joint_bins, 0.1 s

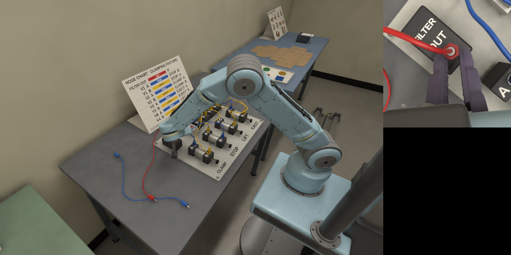R joints -34 42 -9 101 -67 49 96, 601 156 93, 41 -49 -77, -64 -76 14, 12. Torso joints 511. Base. Camera 111 682 747, 46 -61 -64, -81 -59 -1

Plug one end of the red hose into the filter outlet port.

128 127 128 130 128 123 134 0 128 128 128 128
